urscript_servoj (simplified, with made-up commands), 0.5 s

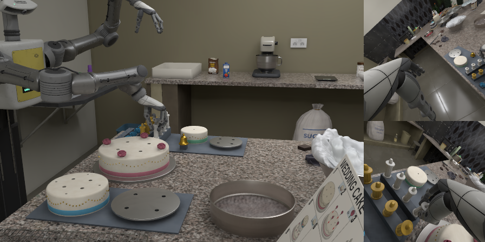R joints 76 36 -67 84 -124 64 -132, 689 6 93, 0 0 -100, 94 34 0, 11, tips 16 35 134, 26 63 135, 6 62 135, -11 44 68. L joints 63 87 -12 116 91 -103 45, 532 415 476, 0 0 -100, -100 0 0, 104, tips 9 10 133, 25 -112 135, 6 -113 135, -11 -113 131. Torso joints 732. Base. Camera 1167 -1494 547, -23 94 -26, 97 23 -1
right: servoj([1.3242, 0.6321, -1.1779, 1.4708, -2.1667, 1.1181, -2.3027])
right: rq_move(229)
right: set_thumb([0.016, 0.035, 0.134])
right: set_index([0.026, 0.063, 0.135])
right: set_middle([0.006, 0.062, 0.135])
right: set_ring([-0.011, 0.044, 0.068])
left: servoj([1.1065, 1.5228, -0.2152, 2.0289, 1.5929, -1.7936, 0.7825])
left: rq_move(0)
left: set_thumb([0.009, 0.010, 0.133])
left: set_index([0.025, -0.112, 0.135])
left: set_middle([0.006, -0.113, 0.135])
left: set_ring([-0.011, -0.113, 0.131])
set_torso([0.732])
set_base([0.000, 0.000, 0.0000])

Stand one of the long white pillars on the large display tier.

right: servoj([1.3439, 0.6406, -1.1694, 1.4767, -2.1455, 1.1350, -2.3082])
right: rq_move(255)
right: set_thumb([0.017, 0.047, 0.131])
right: set_index([0.025, 0.057, 0.133])
right: set_middle([0.006, 0.055, 0.132])
right: set_ring([-0.011, 0.045, 0.063])
left: servoj([1.1056, 1.5235, -0.2145, 2.0295, 1.5933, -1.7931, 0.7826])
set_base([0.000, 0.000, 0.0004])
